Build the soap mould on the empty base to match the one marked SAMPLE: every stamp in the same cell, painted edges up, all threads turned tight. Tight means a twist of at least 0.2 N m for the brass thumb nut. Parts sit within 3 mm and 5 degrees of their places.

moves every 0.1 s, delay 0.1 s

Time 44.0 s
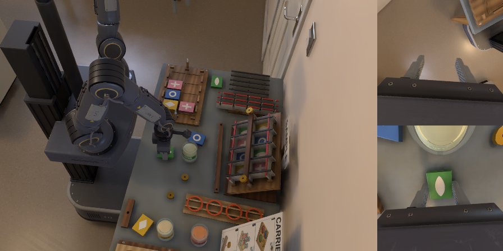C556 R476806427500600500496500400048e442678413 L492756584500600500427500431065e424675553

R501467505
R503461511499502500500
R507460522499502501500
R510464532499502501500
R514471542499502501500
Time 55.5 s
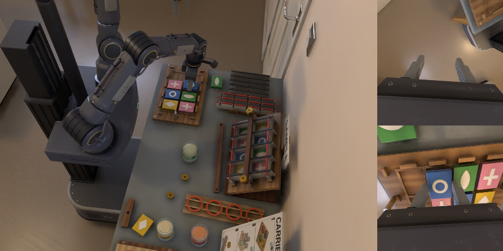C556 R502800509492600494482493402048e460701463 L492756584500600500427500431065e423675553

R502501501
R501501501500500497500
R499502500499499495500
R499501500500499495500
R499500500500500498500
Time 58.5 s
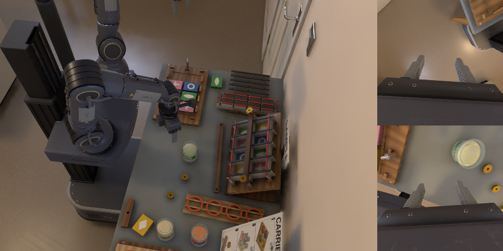C556 R481784432501600497540497408065e429674408 L492756584500600500427499431065e424675553

R483499444500489500500
R484500444500489500500
R484500443500489500500
R484500443500489500500
R484499444500489501500
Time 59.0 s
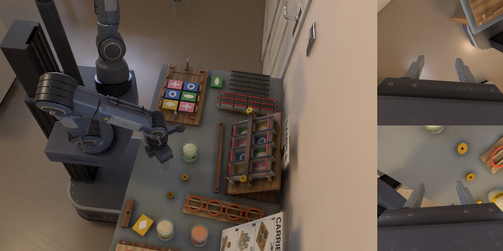C556 R472784403501600499557498418065e413675397 L492756584500600500427499431065e424675553

R484499444500489501500
R485499444500489500500
R484500443500489500500
R484501443500489500500
R485503445500489501500
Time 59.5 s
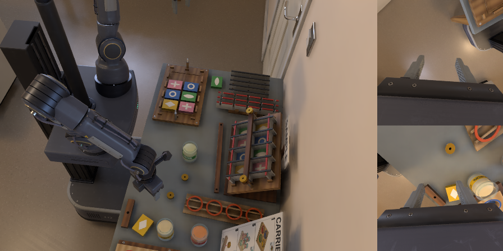C556 R464784374501600500572499431065e407675395 L492756584500600500427500431065e424675553

R486512451499489501500
R489522461499490500500
R493527476500493500500
R497524491
R499514500e514503498
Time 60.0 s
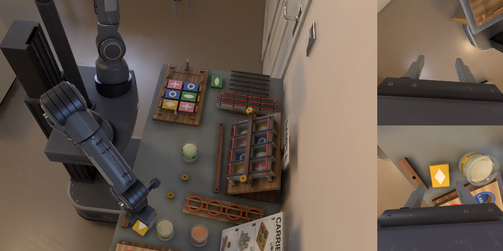C556 R458793354500600501582501443065e418677391 L492756584500600500427500431065e424675553

R499505501
hold
hold
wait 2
R500499501
hold
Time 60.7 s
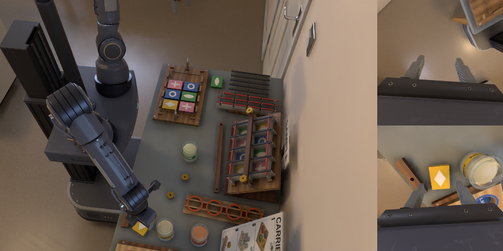C556 R458795354500600501582500443065e421678391 L492756584500600500427500431065e424675553

R500500501
hold
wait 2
R499505500
R498511500
R498517500
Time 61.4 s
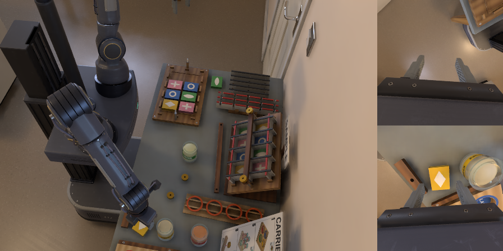C556 R458796354500600500582500443065e422678390 L492756584500600500427500431065e424675553

R499520500
R499517500
R499513500
R499507500
R499503500
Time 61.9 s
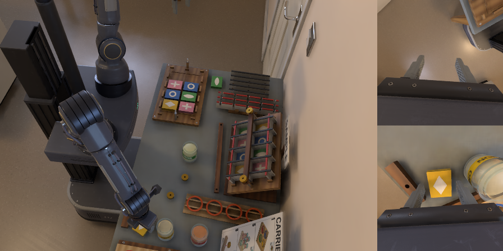C556 R458805354500600501582500443065e429682387 L492756584500600500427500431065e424675553

hold
hold
R499500500499500500460
R499500500499500500460
R499499501500500500460
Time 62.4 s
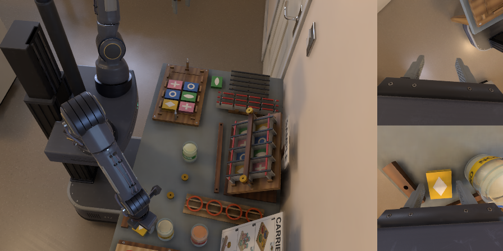C556 R458806354500600500582500443065e430682387 L492756584500600500427500431065e424675553

R499499500500500500460
R499499500500500500490
R499500500500500500490
R499500500500500500490
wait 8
R499489500
R499477500
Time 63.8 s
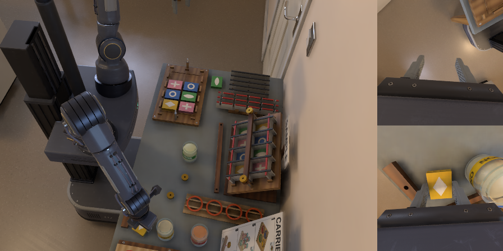C556 R458806354500600500582500443048e430682387 L492756584500600500427500431065e424675553

R499463501500501500500
R500454504500502500500
R504454517500505500500
R508461533500509500500
R511473546500510500500
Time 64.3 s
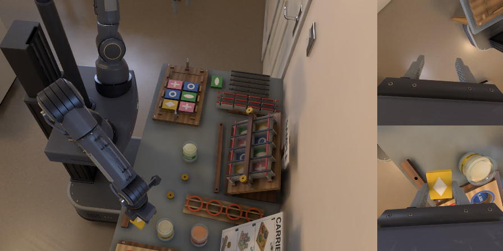C556 R459788357500600500580500440048e414676393 L492756584500600500427500431065e424675553

R513483553499510500500
R514491555499510500500
R514496556500511500500
R515499557500511500500
R515500557500510499500
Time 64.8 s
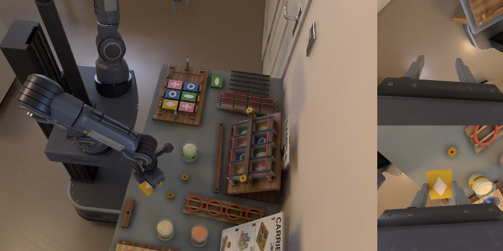C556 R466779384500600498568498426048e403675396 L492756584500600500427500431065e424675553

R515500556500510499500
R514500558501511500500
R514500557501511500500
R515500557500510500500
R515500556500510500500
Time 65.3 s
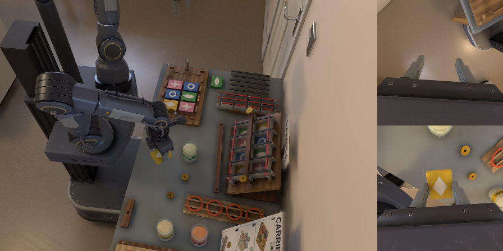C556 R474779413499600496553497415048e414674398 L492756584500600500427500431065e424675553

R515499556500510500500
R514499556500510500500
R514500557500511500500e529501533
R514500556500511499500
R514500557500510499500
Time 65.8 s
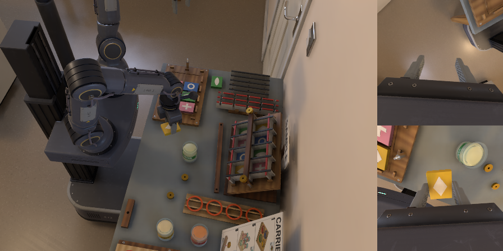C556 R483779443498600495536496407048e431674411 L492756584500600500427500431065e424675553

R514500556500510500500
R514500556500510500500
R514499556500510500500
R514499555500510500500
R514500555500510500500
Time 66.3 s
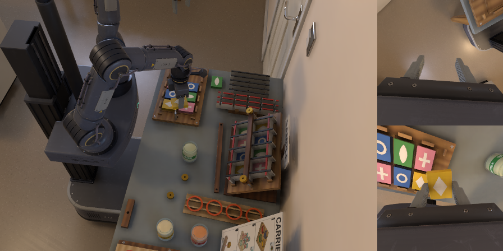C556 R491779473497600494518495402048e444679431 L492756584500600500427500431065e424675553

R514500555500510500500
R514501556500510500500
R514504556500510500500
R513509554500510500500
R513515552500510500500
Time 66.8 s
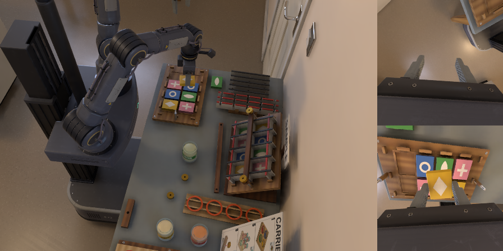C556 R499780502495600493500493400048e453690453 L492756584500600500427500431065e423675553

R511525544500510500500
R508532531501509500500
R504532517501506500500
R502524505501503499500
R500514500
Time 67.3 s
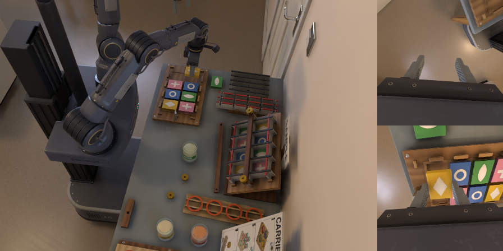C556 R504793523493600494484493402048e460707471 L492756584500600500427500431065e423675553

hold
hold
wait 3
R499498498
hold
hold
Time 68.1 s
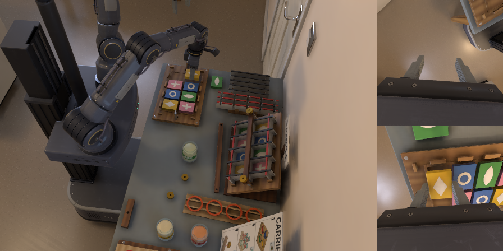C556 R505797523494600494483493402048e460708471 L492756584500600500427500431065e423675553

hold
R500505499500501500500
R500510499
R500511498
R499507499
R501504500500500500500
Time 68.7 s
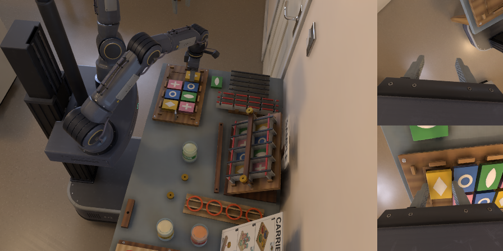C556 R505800522494600494482493402048e461710472 L492756584500600500427500431065e423675553

R502501502
R501501501500500498500
R500501500499500495500
R500501499499500495500
hold
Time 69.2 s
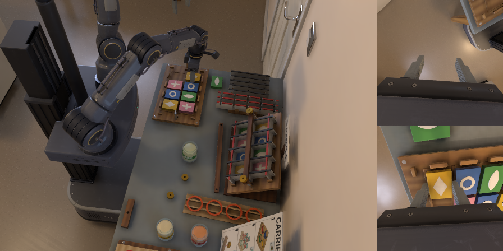C556 R505801523496600493482493402048e460710473 L492756584500600500427500431065e423675553

hold
R500500499501500500510
R500500499501500500507
hold
hold
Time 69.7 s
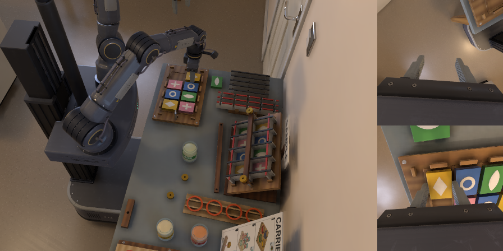C556 R505802523498600494482494402048e460710473 L492756584500600500427500431065e424675553

hold
hold
hold
hold
R499498499
R499489499500501499500
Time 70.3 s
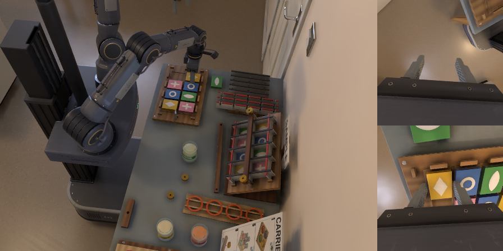C556 R506802523498600494482493402055e460710473 L492756584500600500427500431065e423675553

R499478498500502499471 L500500498500501500500
R500466491500504500500 L504503491500504500500
R503459481500507500500 L510508481500507500500
R506459468501509500500 L516513471501510499500
R507465458501509500500 L521517465500513499500
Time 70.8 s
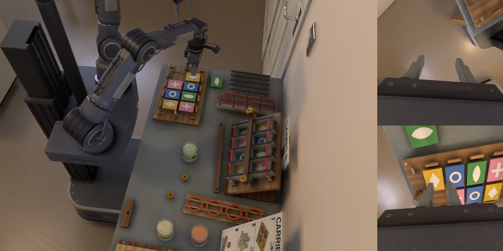C556 R507787518498600494474494404026e457703469 L495759579500600500423499437065e425675554

R508473451501509500500 L523519461500515500500
R509480447501509500500 L524520459500516500500
R510486443501509500500 L526521457500516500500
R509490444500509499500 L525520458500515499500
R509493443500509499500 L525520458500516499500
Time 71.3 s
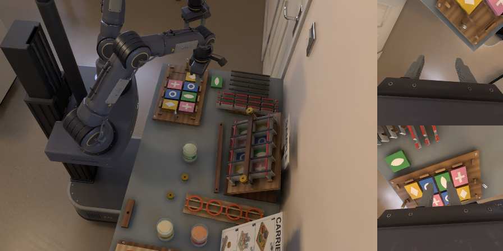C556 R511776491498600497459496409026e454689451 L508770558499600500408499460065e436677554

R509495443500509500500 L525520457500516500500
R510497442501509500500 L526521457500516500500
R510499443501509499500 L525521458500516499500
R510499443500509499500 L525520459499515499500
R510499442500509500500 L525520458499516500500
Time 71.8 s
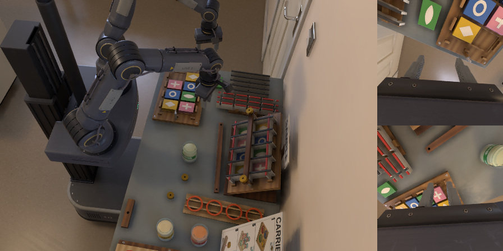C556 R517774461499600498444498417026e452683434 L522781536500600500401500488065e453682552

R510499443500509500500 L523522462500515500500
R510500443501510499500 L519524467500514499500
R509501444501509499500 L513523477500511499500
R508503449500508499500 L507519487500507499500
R506509463500507499500 L502511495500504499500
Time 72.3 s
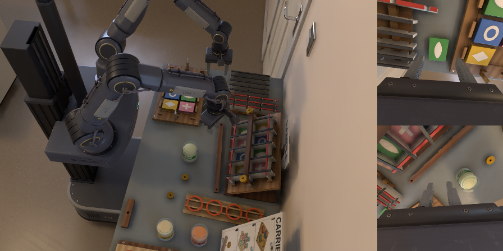C556 R522775432499600500431499427026e452683421 L532793520499600500401499512065e470691545

R504514477500505499500
R501511489500503500500
hold
hold
hold
hold
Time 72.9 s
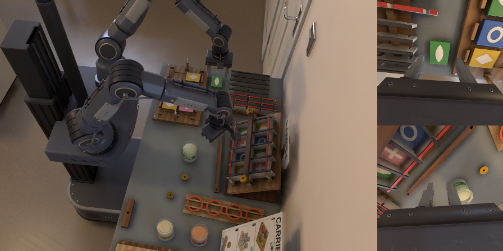C556 R523779423500600500427500432026e454684417 L532795519500600500401500514065e472692545

hold
R499499501
L499499501
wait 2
R499500500
L500500499
L500505500
L500512500
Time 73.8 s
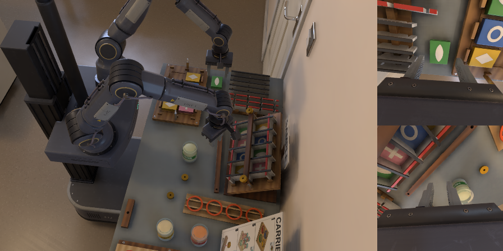C556 R523779423500600500427500432026e454684418 L532795519500600500401500514065e472692545

L499518501
L500521500
L500518500
L499513500
L499507500
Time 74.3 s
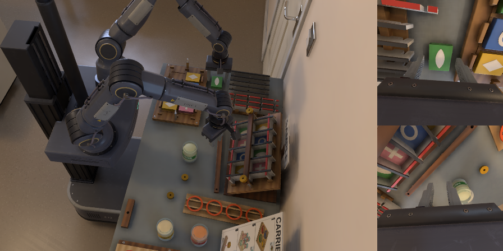C556 R524779423500600500427500432026e454684418 L532804519500600500401500514065e477696544

L499503500
L499500500
L499499500500500500460
L499499500500500500460
L499499500500500500460
hold
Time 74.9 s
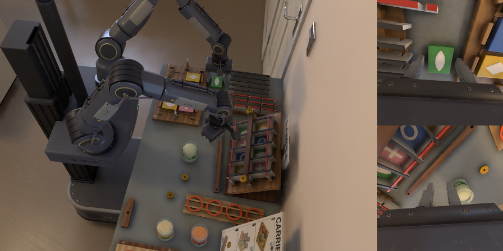C556 R523779423500600500427500432026e454684418 L532806520500600500401500514065e478697544

L499499500500500500460
L499499500500500500490
L499499500500500500490
L499499499500500500490
hold
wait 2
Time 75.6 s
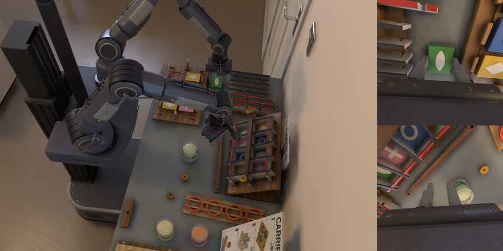C556 R523779423500600500427500432026e454684418 L532806519500600500401500514048e478697544

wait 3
L499490500500498500500
L498479500500494500500
L494467501499484500500
L488462501499475501500
L478463502499469501500
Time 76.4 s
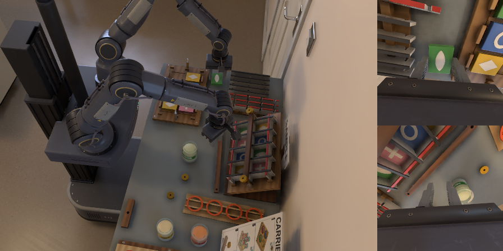C556 R524779423500600500427500432026e454684418 L532799520500600499400500503048e473693544

L468468503499467501500
L459475505498466501500
L454483505498466502500
L452490505498466502500
L451495505498465501500
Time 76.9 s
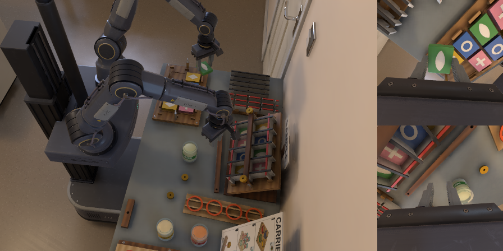C556 R523779423500600500427500432026e454684418 L515784522499600496416498446048e454681546

L452502506498466500500
L454509505498466500500
L463519504498467500500
L473527503499471500500
L485527502499480500500
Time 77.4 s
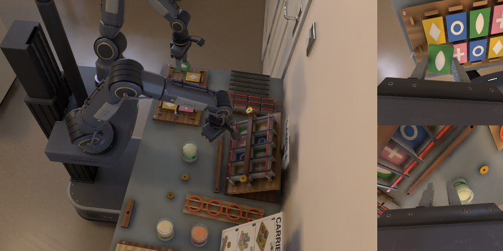C556 R523779423500600500427500432026e454684418 L491787525503600493463495407048e435676550

L494521501500489500500
L498512500500495500500
hold
hold
hold
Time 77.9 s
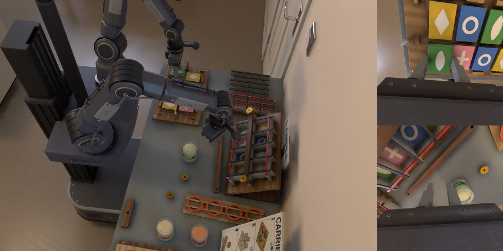C556 R524779423500600500427500432026e454684418 L487796525504600493483494402048e440676549

L500505500
L500510500
L499511500
L499507501
L498503502
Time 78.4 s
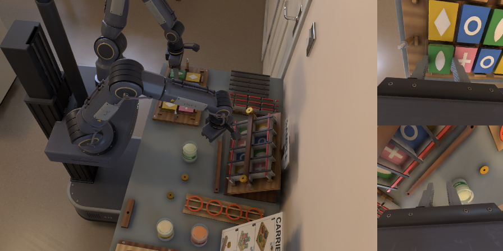C556 R524779423500600500427500432026e454684418 L488800526504600493483494402048e444677548

L497501503500500501500
L497502502501500503500
L499503500502501505500
hold
hold
